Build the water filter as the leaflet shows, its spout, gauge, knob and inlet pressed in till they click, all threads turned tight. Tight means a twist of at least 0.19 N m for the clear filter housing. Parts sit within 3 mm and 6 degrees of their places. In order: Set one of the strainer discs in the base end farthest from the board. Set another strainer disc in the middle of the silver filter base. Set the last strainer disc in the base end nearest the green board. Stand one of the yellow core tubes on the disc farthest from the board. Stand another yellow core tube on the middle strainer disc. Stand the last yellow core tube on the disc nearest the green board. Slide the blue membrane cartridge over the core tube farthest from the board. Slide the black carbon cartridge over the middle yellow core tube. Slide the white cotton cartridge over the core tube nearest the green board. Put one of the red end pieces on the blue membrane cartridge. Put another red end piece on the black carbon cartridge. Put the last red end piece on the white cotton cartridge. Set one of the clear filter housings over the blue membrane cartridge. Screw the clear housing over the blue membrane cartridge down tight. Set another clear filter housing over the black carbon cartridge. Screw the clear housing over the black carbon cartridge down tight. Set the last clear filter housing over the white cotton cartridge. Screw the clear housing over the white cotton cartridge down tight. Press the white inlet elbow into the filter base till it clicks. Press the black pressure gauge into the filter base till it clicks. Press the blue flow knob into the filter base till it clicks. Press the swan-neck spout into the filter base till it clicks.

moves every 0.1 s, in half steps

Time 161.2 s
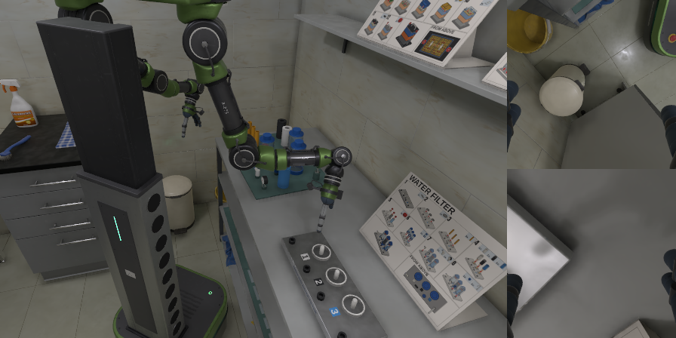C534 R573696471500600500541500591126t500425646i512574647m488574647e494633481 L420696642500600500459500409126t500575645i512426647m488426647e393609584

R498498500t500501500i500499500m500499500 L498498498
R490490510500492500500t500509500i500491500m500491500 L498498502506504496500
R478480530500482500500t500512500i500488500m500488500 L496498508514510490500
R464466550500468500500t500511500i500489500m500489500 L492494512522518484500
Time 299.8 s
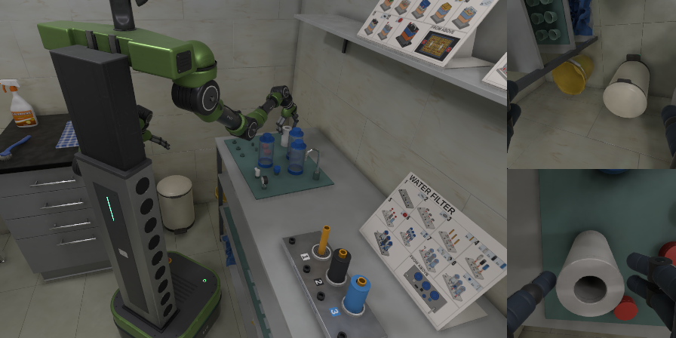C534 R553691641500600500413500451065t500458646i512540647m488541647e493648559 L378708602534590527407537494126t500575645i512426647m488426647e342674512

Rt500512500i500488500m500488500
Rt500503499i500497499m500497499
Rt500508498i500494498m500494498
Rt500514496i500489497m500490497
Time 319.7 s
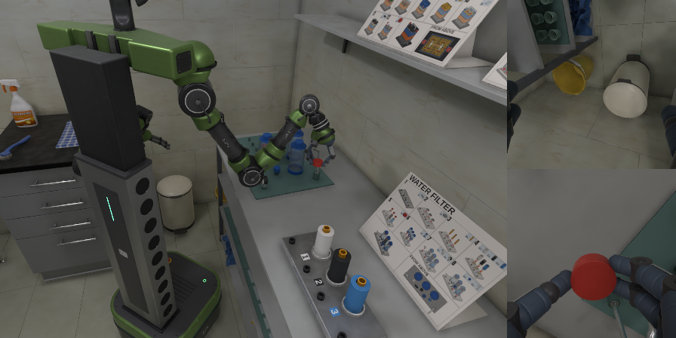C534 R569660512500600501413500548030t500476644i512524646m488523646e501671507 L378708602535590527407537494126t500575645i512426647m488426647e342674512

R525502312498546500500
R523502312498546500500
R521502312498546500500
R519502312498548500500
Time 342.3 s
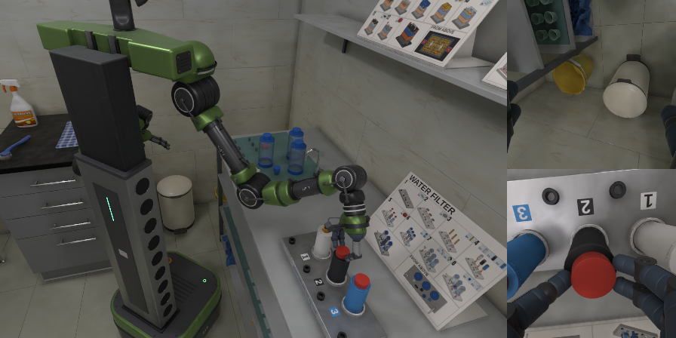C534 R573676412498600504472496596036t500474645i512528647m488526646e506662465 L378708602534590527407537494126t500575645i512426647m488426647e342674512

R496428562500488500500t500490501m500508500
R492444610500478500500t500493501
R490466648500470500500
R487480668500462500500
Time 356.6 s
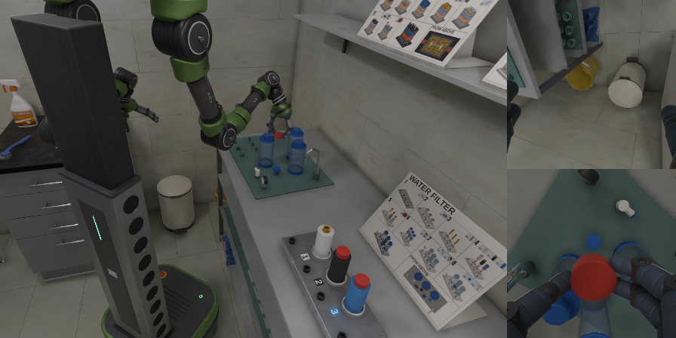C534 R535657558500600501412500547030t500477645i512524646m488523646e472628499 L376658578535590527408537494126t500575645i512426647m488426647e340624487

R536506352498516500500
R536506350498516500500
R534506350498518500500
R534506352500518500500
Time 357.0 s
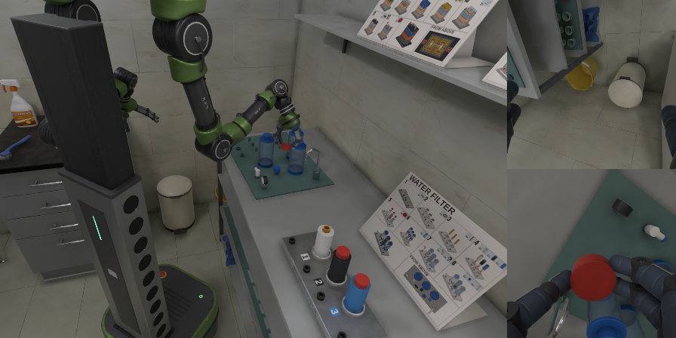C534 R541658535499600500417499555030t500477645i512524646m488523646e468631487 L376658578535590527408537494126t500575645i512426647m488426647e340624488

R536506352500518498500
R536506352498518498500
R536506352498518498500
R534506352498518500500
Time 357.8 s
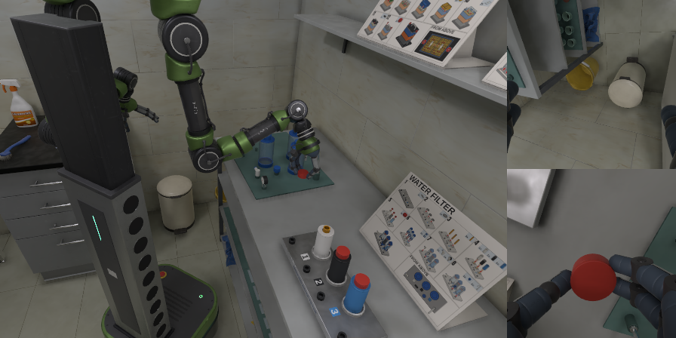C534 R553660489499600501428499570030t500477645i512524646m488523646e463633475 L376658578535590527408537494126t500575645i512426647m488426647e340624488

R536506352500518498500
R536506352498518498500
R536506352498518500500t500512497m500487495
R536506352498518500500
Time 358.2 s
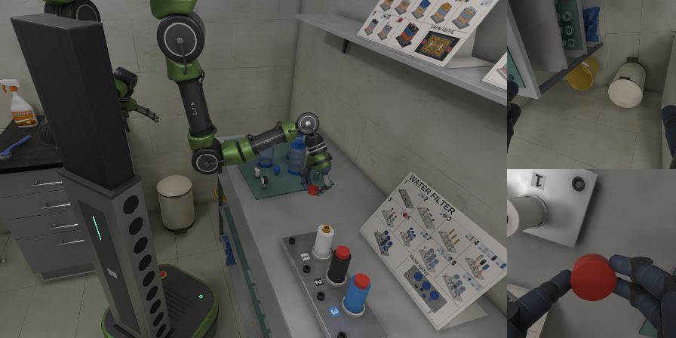C534 R558662468500600501435499576030t500477645i512524646m488523646e466633473 L376658578535590527408537494126t500575645i512426647m488426647e340624488

R534508354498516500500
R534510362498516498500
R530518376498514498500 L498500500
R520530410
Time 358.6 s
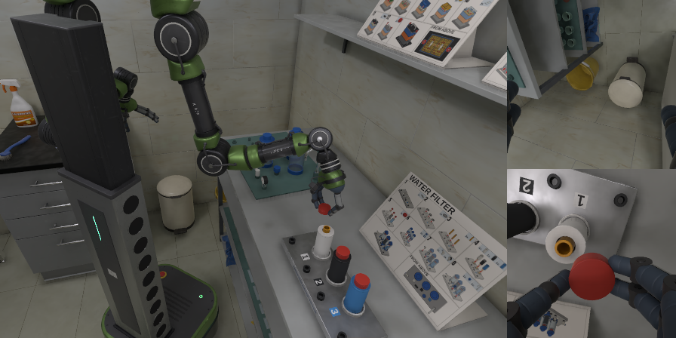C534 R564664444500600501442499582029t500476645i512523646m488521645e472632469 L376658578535590527407537494126t500575645i512426647m488426647e340624488

R510540446t500514496m500491498
R504534476
Rt500512497i500490497m500492498
R498508498500502500500t500509498i500492498m500494498
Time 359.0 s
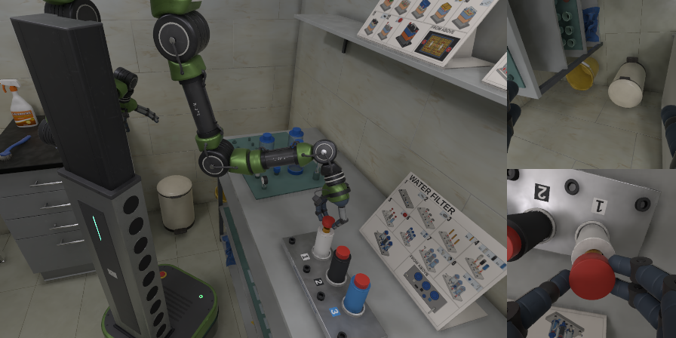C534 R566669437500600500444500583029t500476645i512523646m488521645e474631468 L376658578534590527407537494126t500575645i512426647m488426647e340624488

hold
hold
hold
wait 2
R496496502
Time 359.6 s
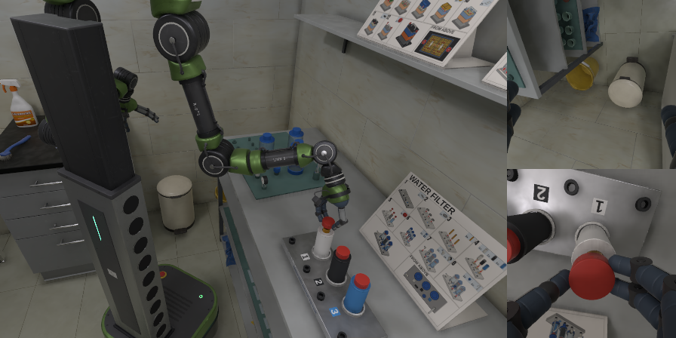C534 R566670436500600501445499583030t500475645i512523646m488521645e474631468 L376658578534590527407537494126t500575645i512426647m488426647e340624488

hold
R496498502
hold
hold
R500508504496500502500
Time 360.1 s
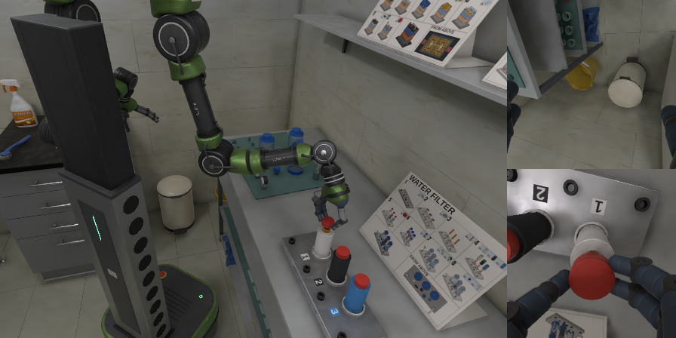C534 R566669437500600501445499583030t500475645i512523646m488521645e473631468 L376658578534590527407537494126t500575645i512426647m488426647e340624488

R502518506492500504500
R502520506
R500516504
hold
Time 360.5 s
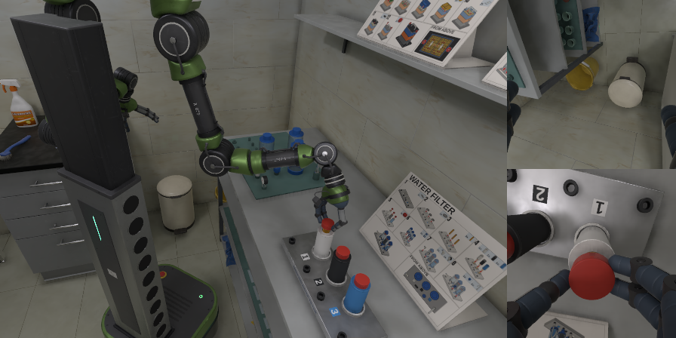C534 R566672437498600497445501583030t500475645i512523646m488521645e474631468 L376658578534590527407537494126t500575645i512426647m488426647e340624488

R498504500
hold
hold
hold
R496500500500500502500
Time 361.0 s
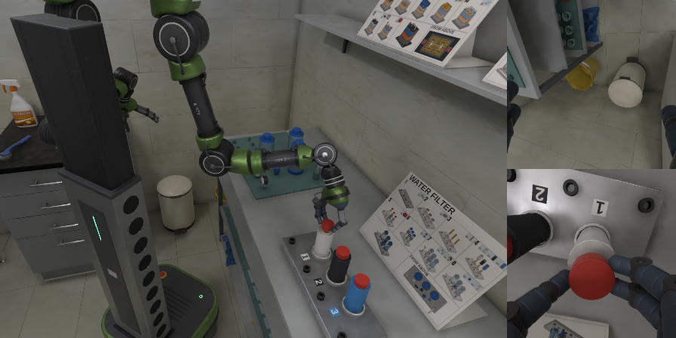C534 R566673437498600497445501583030t500475645i512523646m488521645e474631468 L376658578534590527407537494126t500575645i512426647m488426647e340624488

R496500500500500504500
hold
R498502500
R498504500
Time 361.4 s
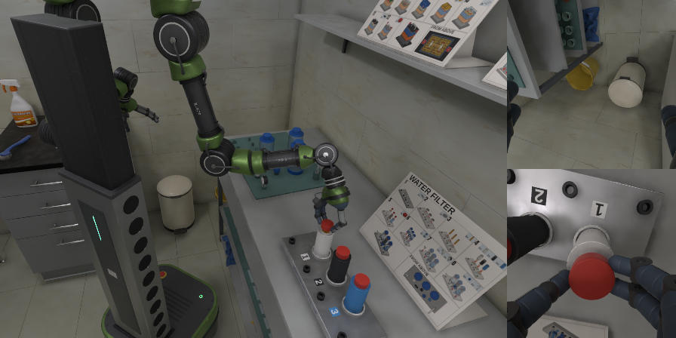C534 R566673437496600497445500583030t500475645i512523646m488521645e475631468 L376658578534590527407537494126t500575645i512426647m488426647e340624488

R498506500t500510497m500495499
R498508500
R498512500
R498512500
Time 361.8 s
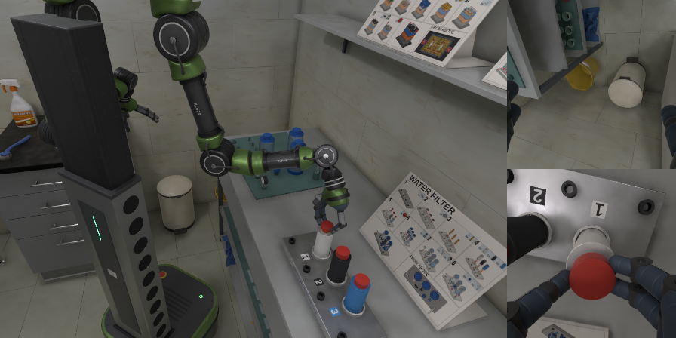C534 R566675437496600497445500583030t500476645i512524646m488522645e474631468 L376658578534590527407537494126t500575645i512426647m488426647e340624488

R498512500
hold
hold
hold
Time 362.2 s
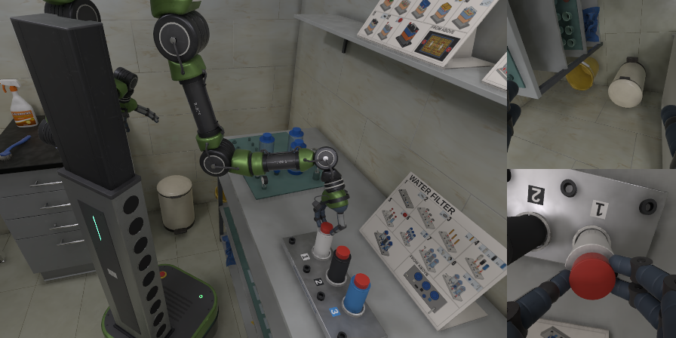C534 R566677437496600497445500583030t500476645i512524646m488522645e474631468 L376658578534590527407537494126t500575645i512426647m488426647e340624488

hold
Rt500507498i500494498m500496499
Rt500502500i500498500m500498500
Rt500499500i500501500m500501500
R498492500t500498500i500502500m500502500
R498464504500498500500t500497500i500503500m500504500
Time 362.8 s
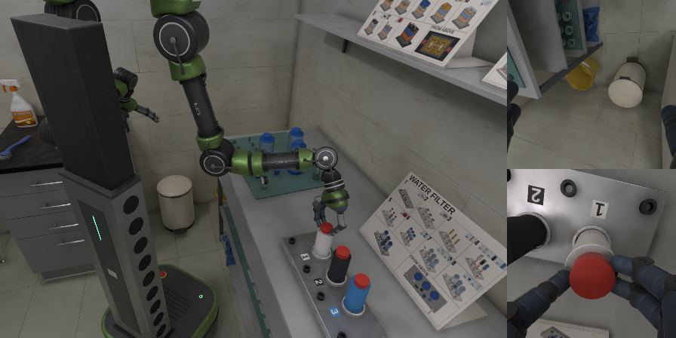C534 R566677437496600497445500583033t500474646i512525646m488523646e474631468 L376658578534590527407537494126t500575645i512426647m488426647e340624488

R498436514500496500500t500496500i500504500m500504500
R496430550500486500500t500489500i500511500m500511500
R492442590500476500500t500490500i500509500m500511501
R490462624500466500500i500507500
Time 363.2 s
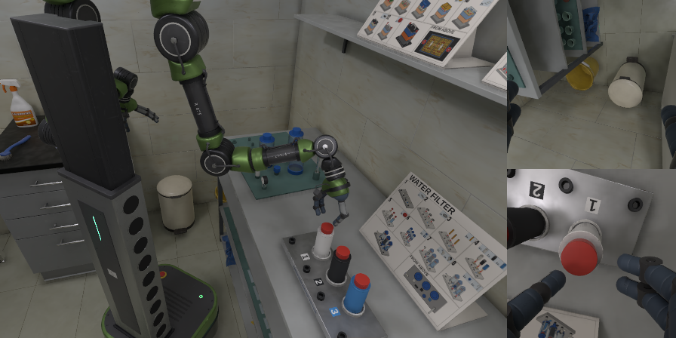C534 R566668441496600497442500581047t500467646i512532646m488530646e474631470 L376658578534590527407537494126t500575645i512426647m488426647e340624488

R490474640500462500500
R490480646502460500500
R490482648502460500500
R490484648504460500500
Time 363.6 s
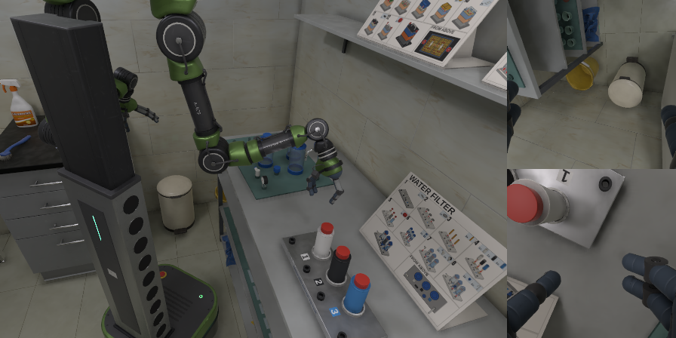C534 R565664466497600496425501566057t500462646i512536646m488536647e470632473 L376658578534590527407537494126t500575645i512426647m488426647e340624488

R490486646504460500500
R490486646504460498500
R490484648504460498500
R490484648504460498500
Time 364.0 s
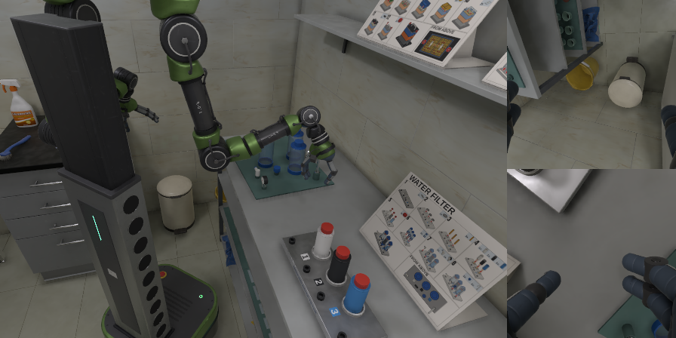C534 R564662489499600496412501548057t500462646i512536646m488536647e470632477 L376658578534590527407537494126t500575645i512426647m488426647e340624488

R490484648502460500500
R490486646502460500500
R490484646502460500500
R490484646504460500500
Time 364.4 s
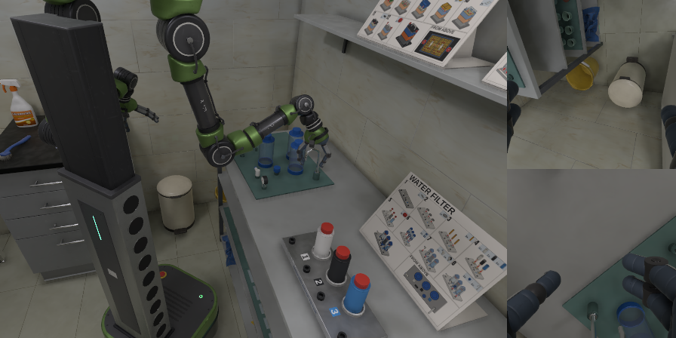C534 R563660510499600496405501530057t500462646i512536646m488536647e473631482 L376658578534590527407537494126t500575645i512426647m488426647e340624488

R490484648504460500500
R490484648504460500500
R490484648504460500500
R490484646504460500500
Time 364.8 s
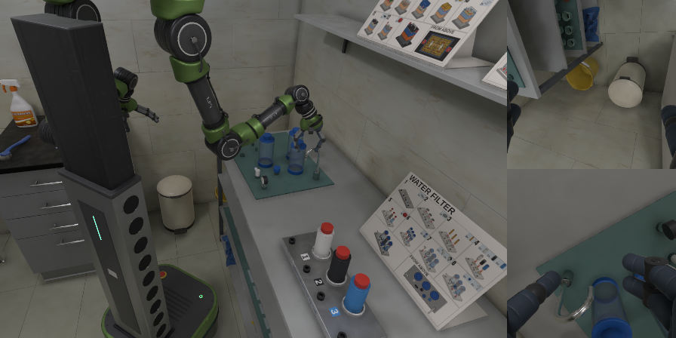C534 R561657536500600498400500506057t500462646i512536646m488536647e478629490 L376658578534590527407537494126t500575645i512426647m488426647e340624488

R490484646504460500500
R490484646504460500500
R490484644504460500500
R490496634502462500500
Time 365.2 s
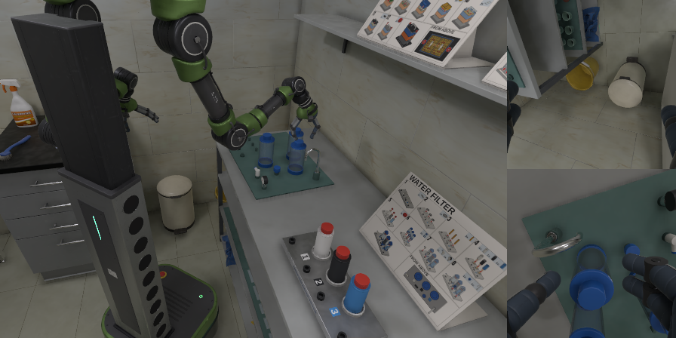C534 R560655556500600499401500487057t500462646i512536646m488536647e483624500 L376658578534590527407537494126t500575645i512426647m488426647e340624488

R492508616502468500500
R492528580502478500500
R496538544
R496532518
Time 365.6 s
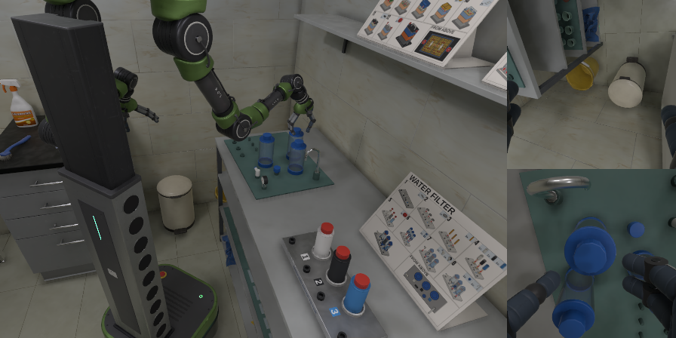C534 R559658574500600499404500471057t500462646i512536646m488536647e485621507 L376658578534590527407537494126t500575645i512426647m488426647e340624487

R498518504
hold
hold
hold
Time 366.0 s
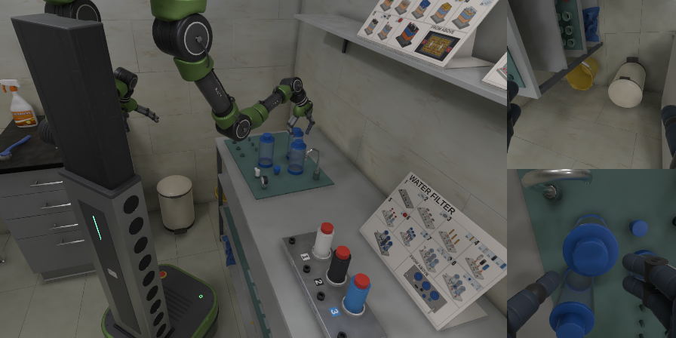C534 R559661575500600500405500470057t500462646i512536646m488536647e485621507 L376658578534590527407537494126t500575645i512426647m488426647e340624487

R500510498
R500522496
R500534496
R498540496
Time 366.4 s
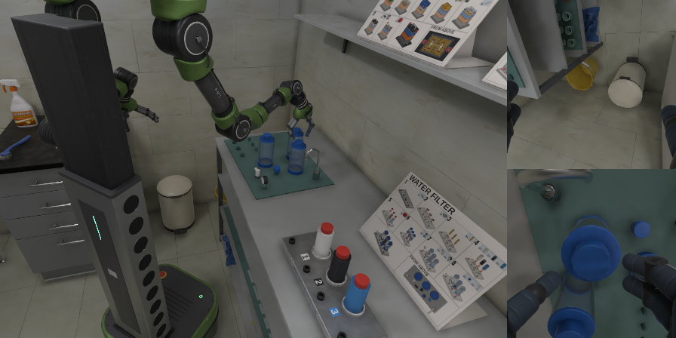C534 R560665575500600500405500470057t500462646i512536646m488536647e485621507 L376658578534590527407537494126t500575645i512426647m488426647e340624487

R498542498
R498540498
R498534498
R498526498
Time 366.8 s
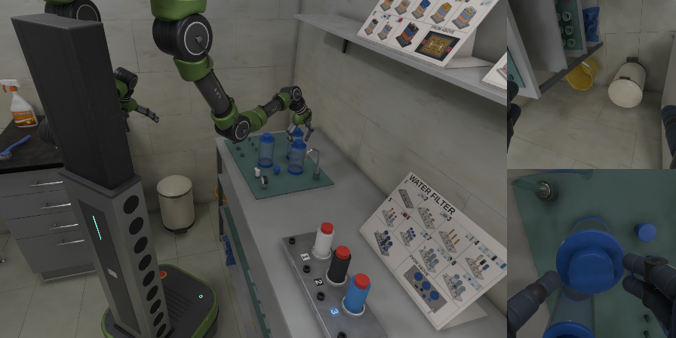C534 R559671575500600500405500470057t500462646i512536646m488536647e484621506 L376658578534590527407537494126t500575645i512426647m488426647e340624487

R498516498
hold
hold
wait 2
Rt500508500i500492500m500492500
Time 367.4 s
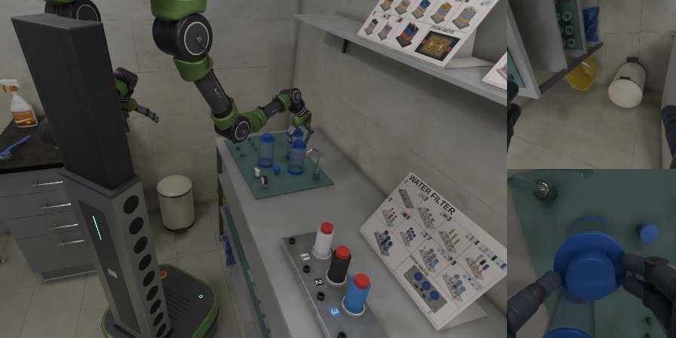C534 R559673575500600500405500470057t500462646i512536646m488536647e484622506 L376658578534590527407537494126t500575645i512426647m488426647e340624487

Rt500512500i500488500m500488500
Rt500511500
Rt500505499i500496499m500496499
Rt500510497i500494498m500494498
Rt500517494i500488497m500489497
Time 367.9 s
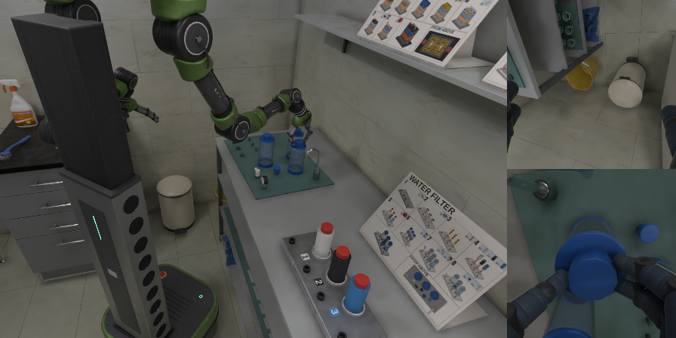C534 R559673575500600500405500470037t500472645i512527646m488527646e484622506 L376658578534590527407537494126t500575645i512426647m488426647e340624487

Rt500517494i500487496m500487496
Rt500518494i500484496m500485496
R500478498
R500444498m500485496
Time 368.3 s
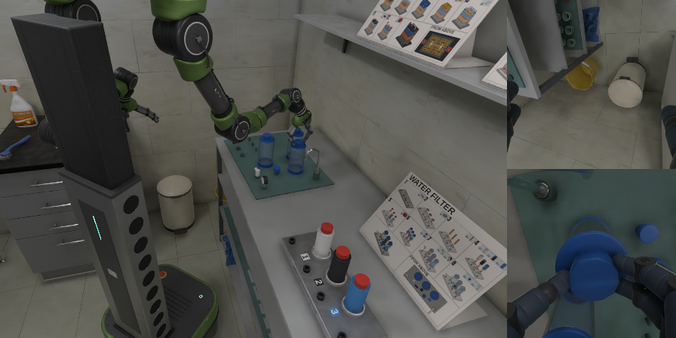C534 R560672575500600500405500470035t500474644i512527646m488526646e484622506 L376658578534590527407537494126t500575645i512426647m488426647e340624487

R500406492
R500376484500502500500
R500360476500504500500
R500352470500506500500
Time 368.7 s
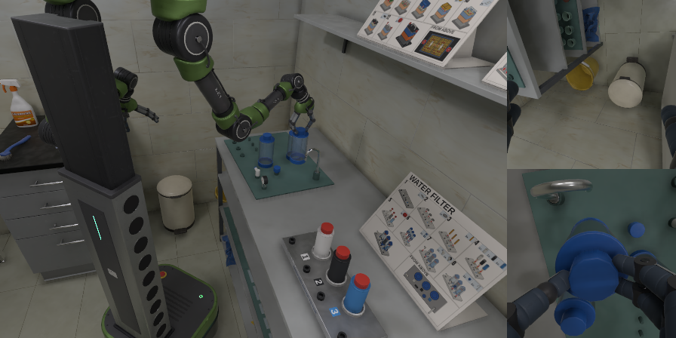C534 R560656573500600500404500471035t500474644i512527646m488526646e485621507 L376658578534590527407537494126t500575645i512426647m488426647e340624487

R500350468500506500500
R502348466500506502500
R502354456500508502500
R504362442500512502500
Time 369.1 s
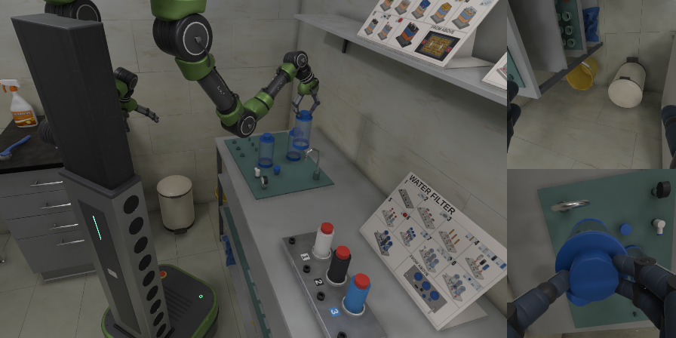C534 R561630567500600501403500474035t500474644i512527646m488526646e490618509 L376658578534590527407537494126t500575645i512426647m488426647e340624487

R506388416500518500500
R510422388498522500500
R512456366498526500500
R512480352498528502500
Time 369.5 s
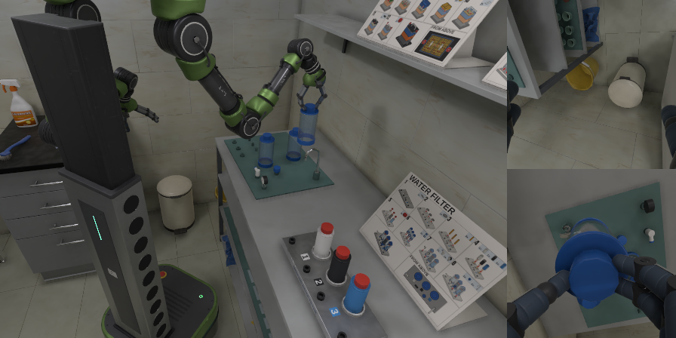C534 R562619553501600501401501484035t500474644i512527646m488526646e493617506 L376658578534590527407537494126t500575645i512426647m488426647e340624487

R514494348500530502500
R514498348500530500500
R514500348498530500500
R512500348498530500500
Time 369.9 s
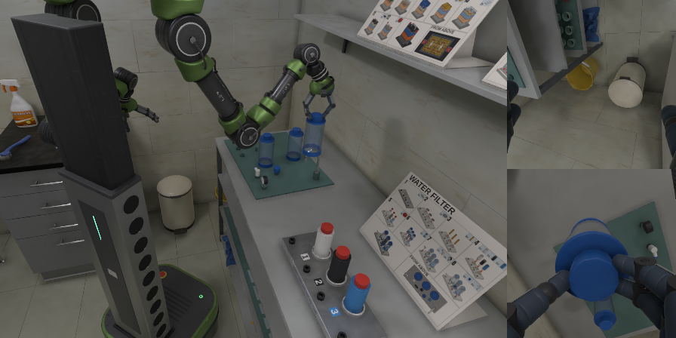C534 R565618526500600501400500502035t500474644i512527646m488526646e493621496 L376658578534590527407537494126t500575645i512426647m488426647e340624487

R512500348498530500500
R512500348498530500500
R512500348498530500500
R512500348500530500500
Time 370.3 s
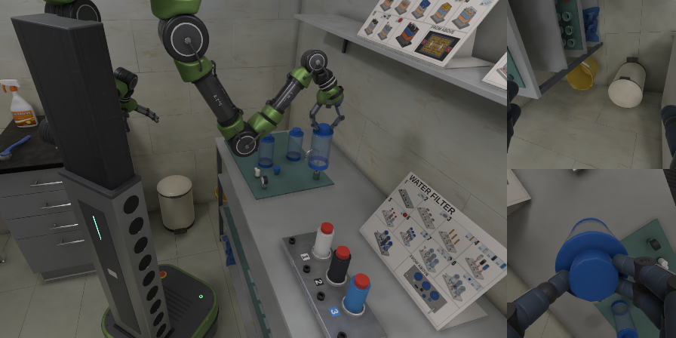C534 R568619503500600500402500519035t500474644i512527646m488526646e493624487 L376658578534590527407537494126t500575645i512426647m488426647e340624488

R514500348500530500500
R514500348498530500500
R514500348498530500500
R512500348498530500500
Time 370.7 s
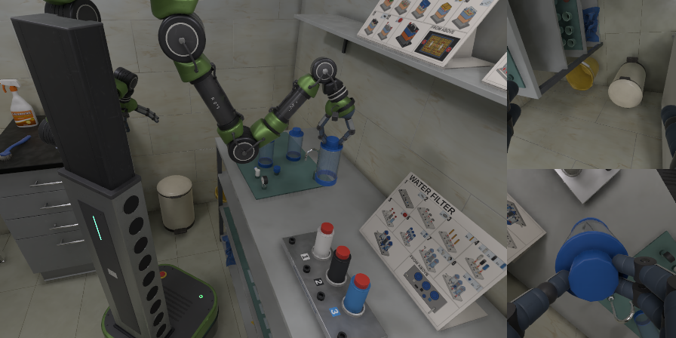C534 R571619479500600501406500534035t500474644i512527646m488526646e493624478 L376658578534590527407537494126t500575645i512426647m488426647e340624488

R512500348498530500500
R512498348498530500500
R512498348498530500500
R512498348500530498500
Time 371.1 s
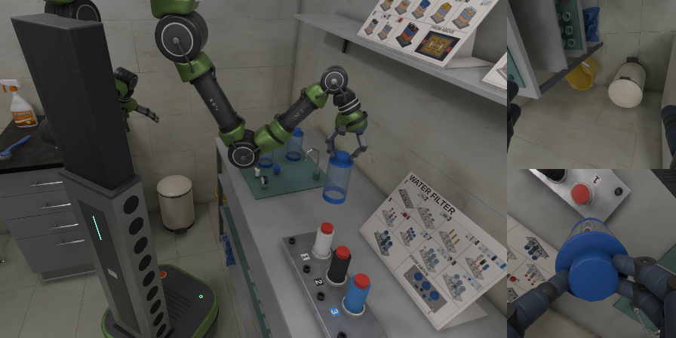C534 R573620458500600500412499548035t500474644i512527646m488526646e496623470 L376658578534590527407537494126t500575645i512426647m488426647e340624488

R512500348500530498500
R512500348498530498500
R512498350498530500500
R512498350498530500500
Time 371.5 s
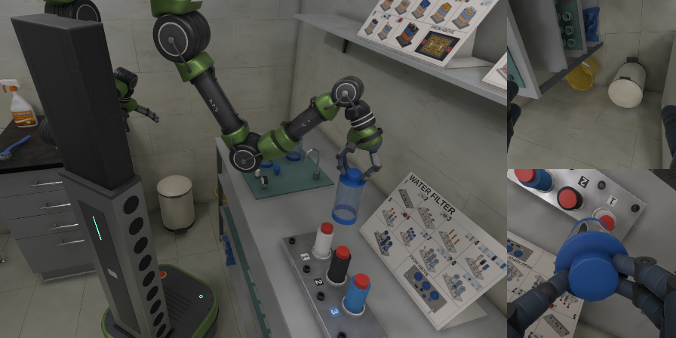C534 R576620431500600501422499563035t500474644i512527646m488526646e499621461 L376658578535590527407537494126t500575645i512426647m488426647e340624488

R512498350498530500500
R512500348498530500500
R512498350498530498500t500516495i500483495
R512498350498530498500
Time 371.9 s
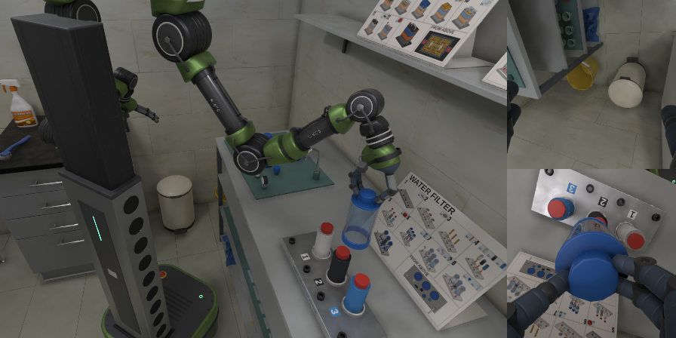C534 R578621408500600500433499575035t500474644i512527646m488526646e503616450 L376658578535590527407537494126t500575645i512426647m488426647e340624488

R510508360498528498500
R508524376498526500500
R506540406498518500500
R504550444
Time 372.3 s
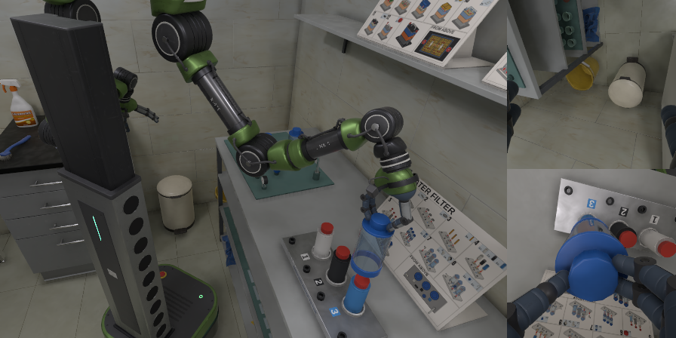C534 R580625388499600500444499583035t500474644i512527646m488526646e506611442 L376658578535590527407537494126t500575645i512426647m488426647e341624488

R500546476
R498530494500502498500
hold
hold
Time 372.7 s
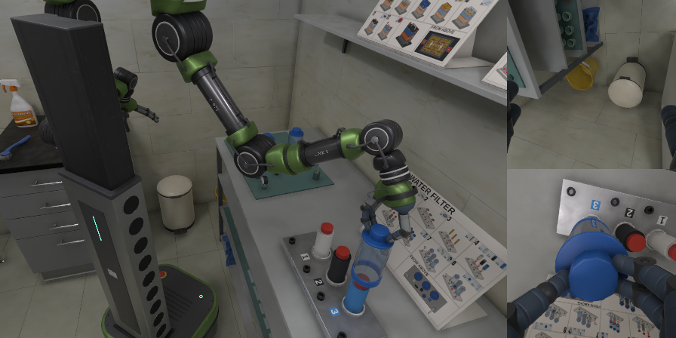C534 R580630387500600500445500583035t500474644i512527646m488526646e504612441 L376658578534590527407537494126t500575645i512426647m488426647e341624488

hold
hold
R500502498500500502500
R502508498502500504500
R502516498502500506500
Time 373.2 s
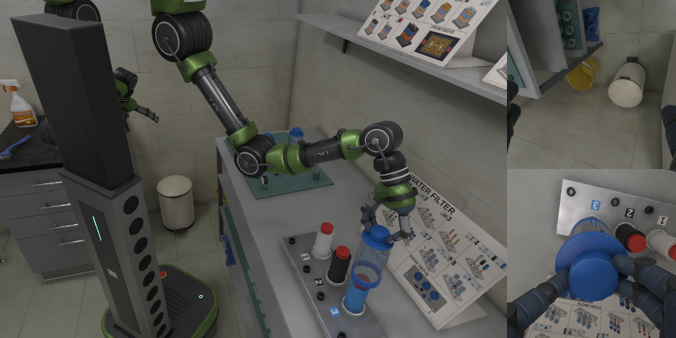C534 R581631386499600501445499583035t500474644i512527646m488526646e505612441 L376658578534590527407537494126t500575645i512426647m488426647e340624488

R500526500
R498536500500496502500
R496544502500492500500
R496558500500488498500
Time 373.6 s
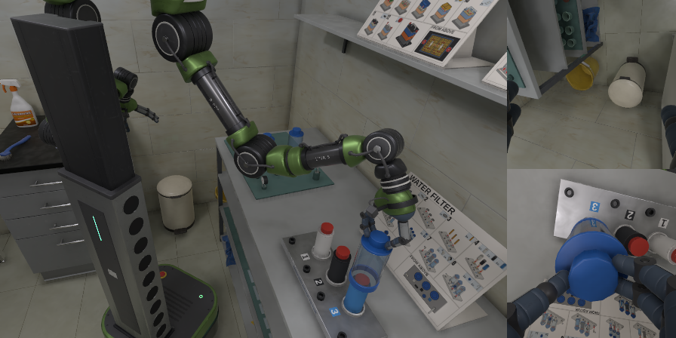C534 R581636386497600501444498583035t500474644i512527646m488526646e504612441 L376658578534590527407537494126t500575645i512426647m488426647e341624488

R496572502500486498500
R498584500500484500500
R498592502500482500500
R498588502500482500500
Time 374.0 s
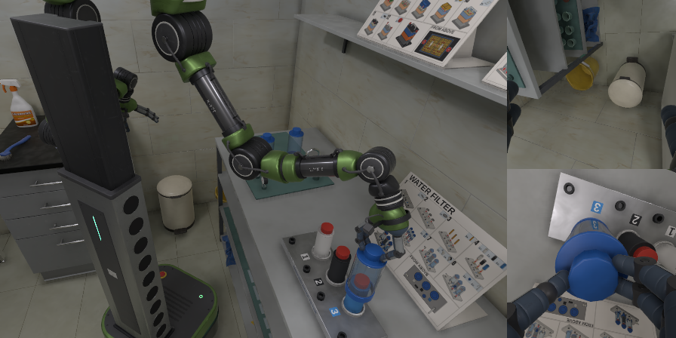C534 R581648386497600501437497578035t500474644i512527646m488526646e501615443 L376658578534590527407537494126t500575645i512426647m488426647e341624488

R496580502500484498500
R498562500500486498500
R496546500
R496528502500494500500
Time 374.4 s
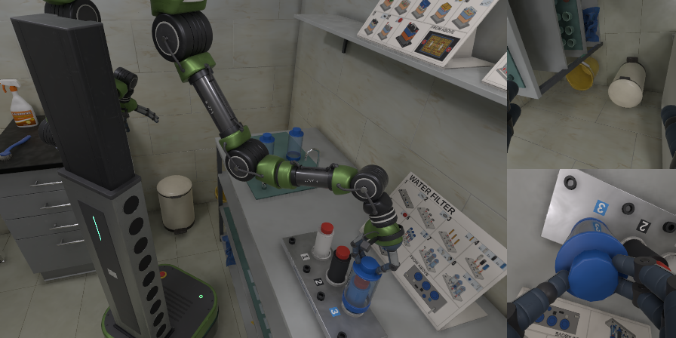C534 R581660386497600501431497572035t500474644i512527646m488526646e498617444 L376658578534590527407537494126t500575645i512426647m488426647e341624488

hold
hold
hold
hold
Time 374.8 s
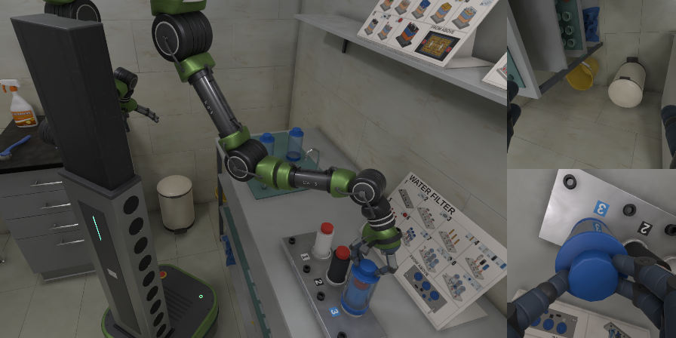C534 R581662386497600501430497571035t500474644i512527646m488526646e498618444 L376658578534590527407537494126t500575645i512426647m488426647e340624488

R498500500
R500502500
R498506500
R498510500
